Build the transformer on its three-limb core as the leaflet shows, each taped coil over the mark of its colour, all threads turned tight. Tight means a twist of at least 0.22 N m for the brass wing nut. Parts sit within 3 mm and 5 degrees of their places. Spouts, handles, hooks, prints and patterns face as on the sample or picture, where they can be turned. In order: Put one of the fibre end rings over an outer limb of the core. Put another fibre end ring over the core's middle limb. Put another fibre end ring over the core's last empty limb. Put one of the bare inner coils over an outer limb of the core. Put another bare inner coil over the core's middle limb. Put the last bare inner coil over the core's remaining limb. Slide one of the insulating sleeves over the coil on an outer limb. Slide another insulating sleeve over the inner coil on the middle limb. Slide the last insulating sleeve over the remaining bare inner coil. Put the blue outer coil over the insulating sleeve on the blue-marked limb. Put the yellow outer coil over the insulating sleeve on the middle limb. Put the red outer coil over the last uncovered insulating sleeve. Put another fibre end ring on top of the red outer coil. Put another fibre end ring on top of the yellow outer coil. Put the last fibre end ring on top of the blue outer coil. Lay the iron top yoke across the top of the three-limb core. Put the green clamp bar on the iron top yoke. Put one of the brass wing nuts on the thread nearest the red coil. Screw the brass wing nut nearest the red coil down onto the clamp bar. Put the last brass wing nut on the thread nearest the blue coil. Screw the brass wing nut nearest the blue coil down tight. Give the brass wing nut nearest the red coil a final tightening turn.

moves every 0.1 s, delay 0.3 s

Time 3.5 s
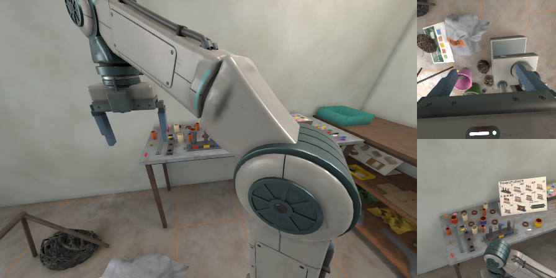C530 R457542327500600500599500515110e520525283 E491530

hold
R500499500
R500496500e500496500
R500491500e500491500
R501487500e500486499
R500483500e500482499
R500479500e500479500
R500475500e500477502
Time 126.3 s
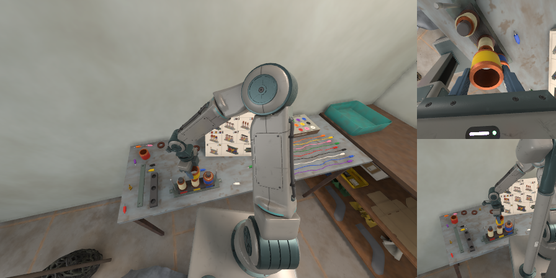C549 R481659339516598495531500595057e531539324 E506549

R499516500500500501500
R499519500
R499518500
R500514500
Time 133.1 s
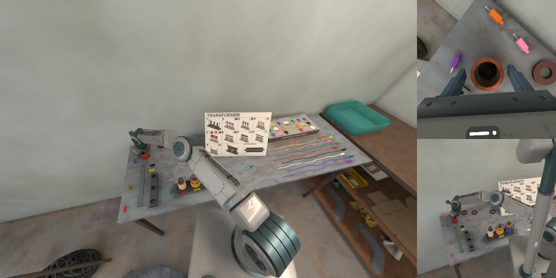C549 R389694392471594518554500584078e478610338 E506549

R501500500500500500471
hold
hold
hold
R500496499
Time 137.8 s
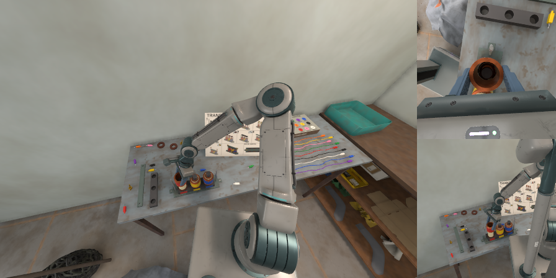C549 R461670334468593483454500589057e549561343 E506549

R502524500e490512508
R501524500e489512508
R501520500e490511507
R501514500
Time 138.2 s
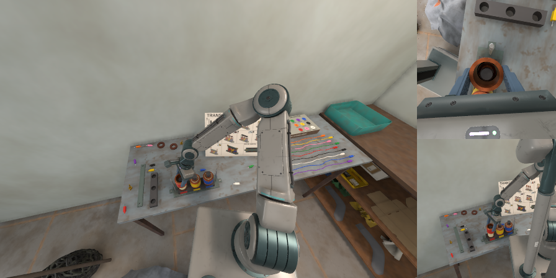C549 R461675334468593483454500589057e547562345 E506549

R501510500
hold
hold
hold
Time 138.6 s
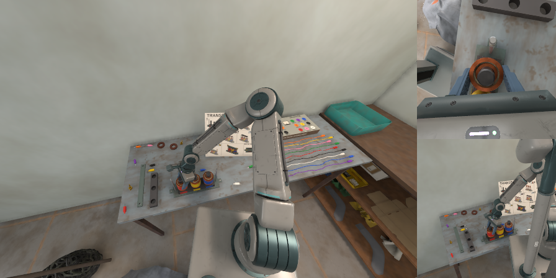C549 R461683334468593483454500589057e543567348 E506549

hold
R500500500500500500517
hold
hold
hold
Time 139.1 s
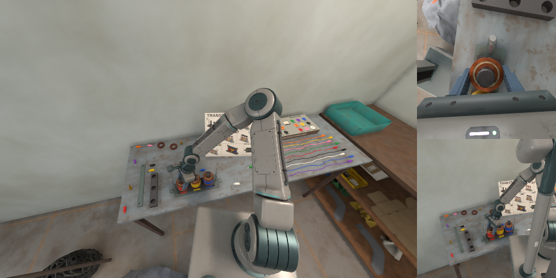C549 R461684334468593483454500589057e543567348 E506549

R500496500
R500490500
R501478501
R501466503501501500500
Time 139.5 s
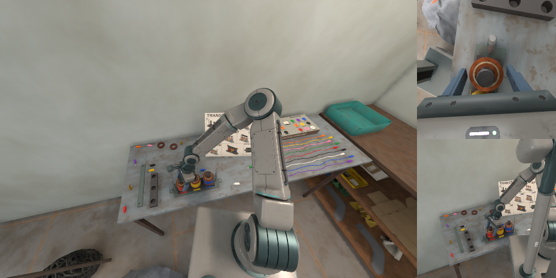C549 R461684334468593483454500589074e542567348 E506549

R503460512501505499500
R505463525501510497500
R507474537501515495500e510487489
R508488544502517494500e501492494
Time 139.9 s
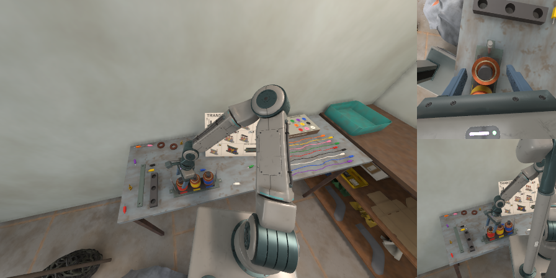C549 R461674335468594485455499589074e546563345 E506549

R508499546502519494500e494497498
R508503547502519494500
R509503547501519494500
R510502546501518493500
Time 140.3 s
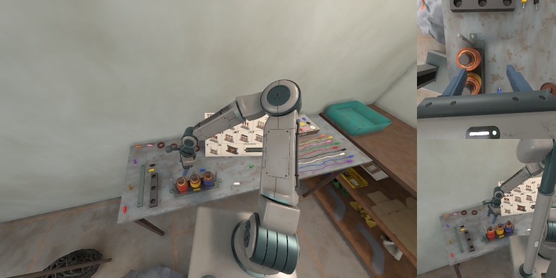C549 R464665350473596492474500597074e551557341 E506549

R510502546501518493500
R509502546500519494500
R509502545500519494500e489512509
R509503545499519494500
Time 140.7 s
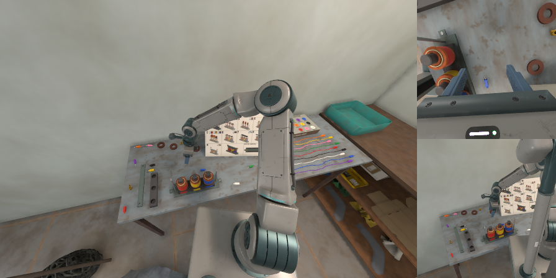C549 R468666369480598500499500600074e547557341 E506549

R509502545499518493500
R509502545498518494500
R509502543499518494500
R509503540498517495500
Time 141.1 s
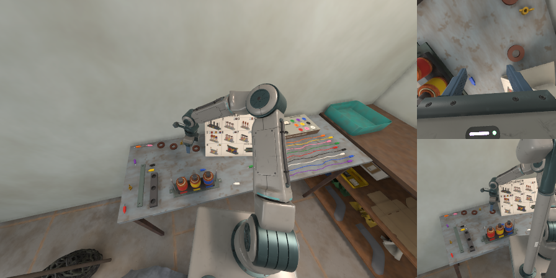C549 R472667387489599502526501597074e542562345 E506549

R507501532499513496500
R505501523499510497500
R503500512500506498500
R501500505
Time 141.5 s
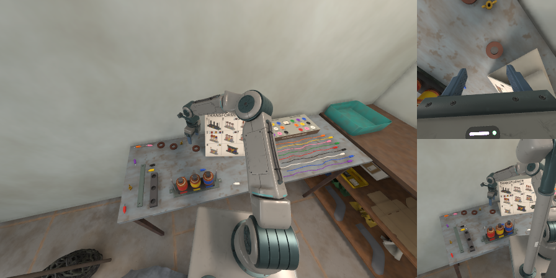C549 R476668404498600501548500588074e536569349 E506549

R500500501500500500500
hold
hold
R500506500
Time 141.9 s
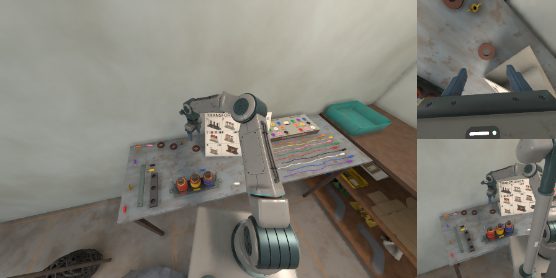C549 R476668408500600500554500584074e533573351 E506549

R500514500
R500528500
R500538500e498522509
R500547500e497528511
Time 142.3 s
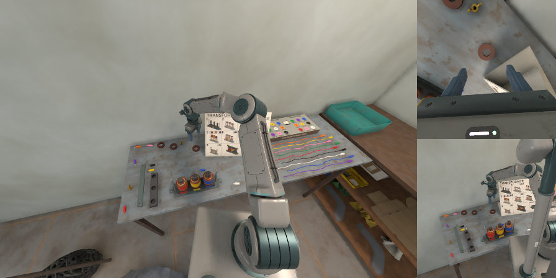C549 R476670409500600500554500584074e533573351 E506549

R500550500e495531511
R500548500
R500542499
R500529500
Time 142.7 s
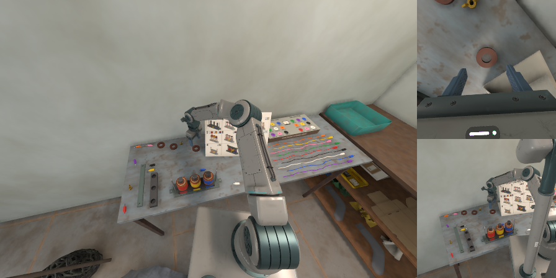C549 R476686408500600500554500584074e531582354 E506549

R500519500
R500509500
R500504500
hold
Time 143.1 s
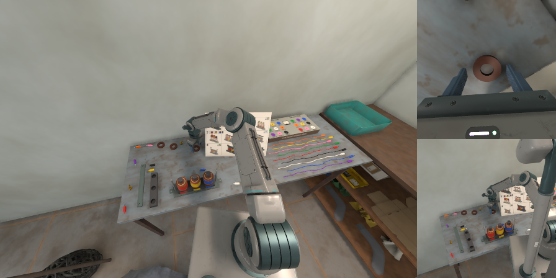C549 R476700408500600500554500584074e529592357 E506549

hold
hold
R500499500500500500476
hold
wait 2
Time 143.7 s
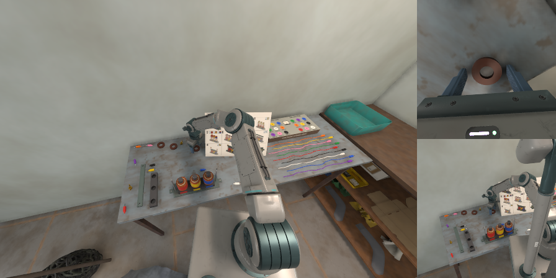C549 R476702408500600500554500584074e528593358 E506549

R500496500
R500489499500500500492
R500477499
R501463500
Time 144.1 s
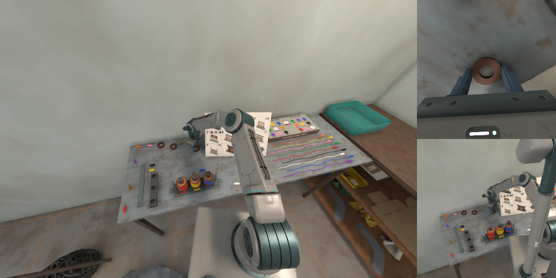C549 R476702408500600500554500584055e528593358 E506549

R501451500
R501444500e509469491
R499442497e509468489
R499443492e508467487
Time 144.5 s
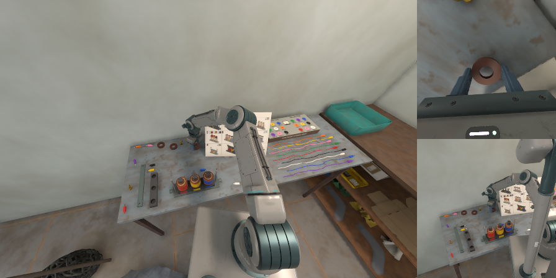C549 R476694408500600500554500584055e530587356 E506549

R496453479
R493471461
R490486448
R489495442
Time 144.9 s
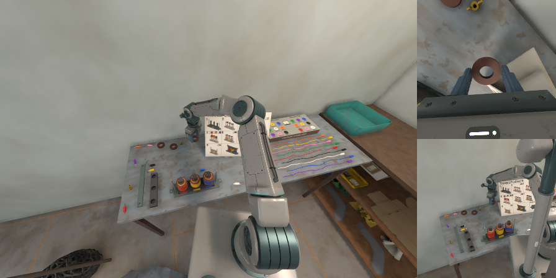C549 R476672407500600501554500584055e533574351 E506549

R489497442e498473481
R489498442e496476482
R489497442e494477481
R489497441e491477479
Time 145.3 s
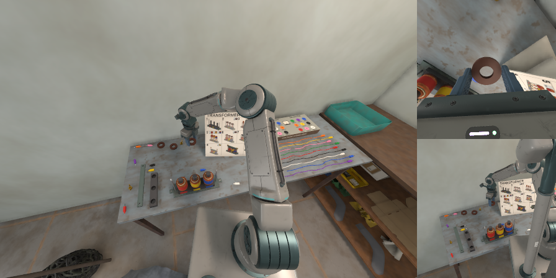C549 R473663389500600501554499584055e534560343 E506549

R489497441e489478479
R489497442e488480479
R489498444
R490501448
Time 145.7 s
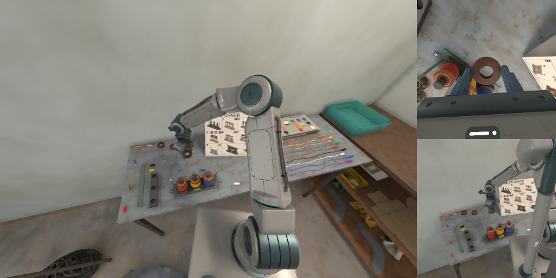C549 R468662366500600501554500584055e532550335 E506549

R492503457
R494504470
R497504483
hold
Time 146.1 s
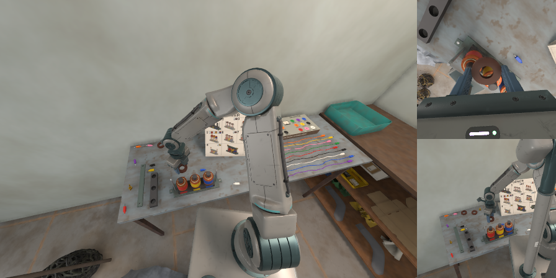C549 R464662343500600501554500584055e526543327 E506549

hold
R500499500
hold
hold
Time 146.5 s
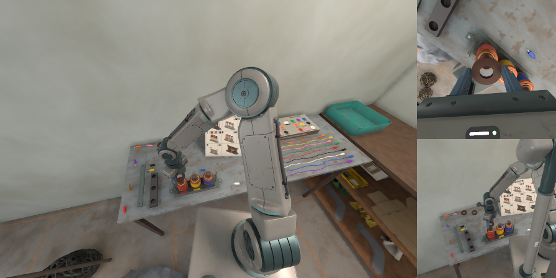C549 R462663335500600500554500584055e522541324 E506549

hold
R501506500
R501512500
R500516500
R499515500500500501500
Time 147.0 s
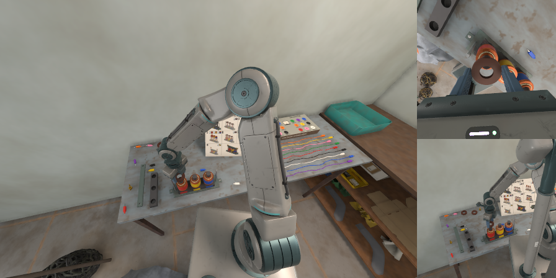C549 R462663335500600500554500584055e522541324 E506549

R500513500
R501511500
R500512500
R500513500
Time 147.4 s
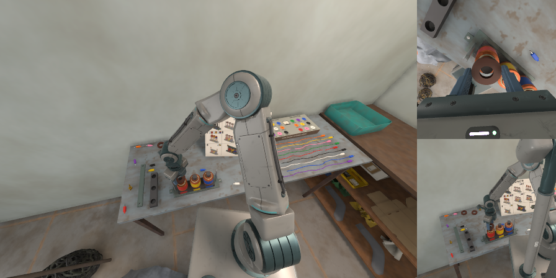C549 R462669335499600500554500584055e520543326 E506549

R500513500
R500512500
hold
R500503500
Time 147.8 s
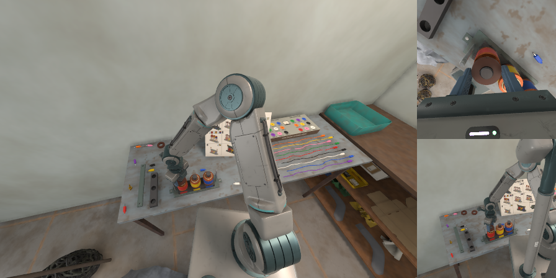C549 R462674335499600500554500584055e517546328 E506549

R500500500
hold
hold
R500500500500500500519
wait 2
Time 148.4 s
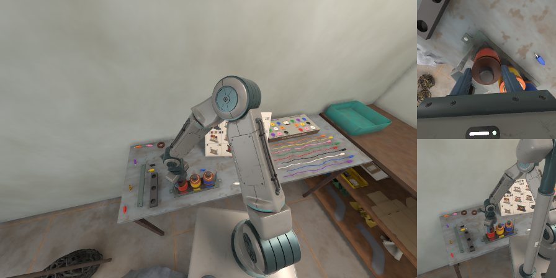C549 R462677335499600500554500584055e515547329 E506549

hold
R500496500e505500502
R500490500
R500479501
R500467501
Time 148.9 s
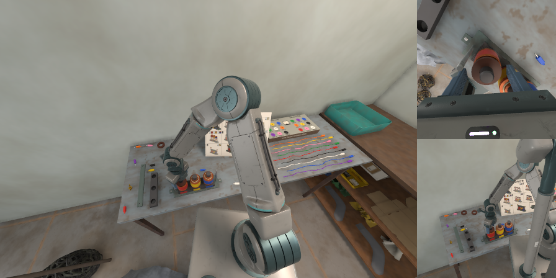C549 R462677335499600500554500584074e515547329 E506549

R497462509
R492466523501500501500
R487480537501500502500
R483497546502500503500
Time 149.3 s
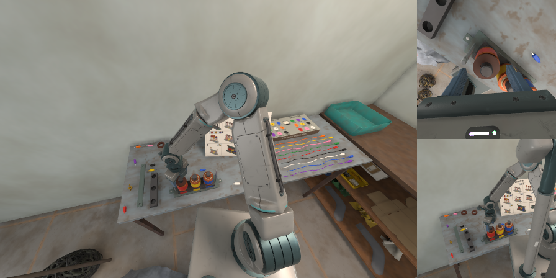C549 R462669335499600500554500584074e520544327 E506549

R482511550502500503500
R482517551502500503500e493531528
R482519550502500503500e493533528
R482520550502500503500e492534526
